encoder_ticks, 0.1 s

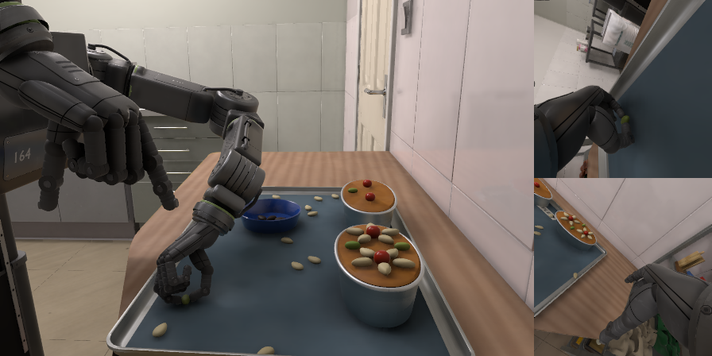R joints 117 88 -96 132 82 -76 39, 418 -310 1165, 0 0 -100, 99 13 0, 61, tips 12 -11 103, 13 89 104, 5 36 62, -8 33 55, -18 33 50. L joints 73 19 -97 97 110 -50 -100, 380 -99 931, 21 -42 -88, 89 45 0, 3, tips 15 -27 91, 15 -49 92, 5 -36 62, -8 -34 55, -18 -33 50. Torso joints 784. Base. Camera 607 -600 1273, -19 94 -28, 98 19 -2
3381,3047,957,3551,2983,1189,2491,61,12,-11,103,13,89,104,5,36,62,-8,33,55,-18,33,50,2877,2269,948,3147,3304,1480,906,3,15,-27,91,15,-49,92,5,-36,62,-8,-34,55,-18,-33,50,784,0,0,2048

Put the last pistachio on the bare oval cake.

3382,3048,957,3552,2984,1188,2491,61,12,-10,104,13,89,104,5,36,62,-8,33,55,-18,33,49,2886,2274,954,3157,3306,1474,915,0,15,-30,89,15,-46,90,5,-36,59,-8,-34,52,-18,-33,49,784,0,0,2048
